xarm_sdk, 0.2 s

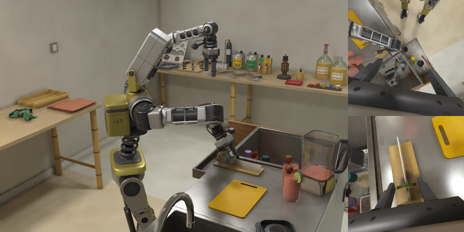R 489 -173 49, 41 -41 -82, -70 -71 0, 54. L 403 -24 467, 0 0 -100, 0 100 0, 110. Base. Camera -178 -1889 956, 19 92 -35, 98 -21 -2
right.set_servo_cartesian([488.8, -172.8, 48.7, 179.8, -35.3, -44.3])
right.set_gripper_position(419)
left.set_servo_cartesian([402.7, -23.6, 466.8, -180.0, 0.0, -180.0])
left.set_gripper_position(850)
base.move(0.0, 0.0, 0.0)

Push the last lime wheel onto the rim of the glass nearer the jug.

right.set_servo_cartesian([488.5, -172.9, 48.8, 179.8, -35.2, -44.3])
right.set_gripper_position(395)
left.set_servo_cartesian([402.7, -23.8, 466.8, -179.9, 0.0, -180.0])
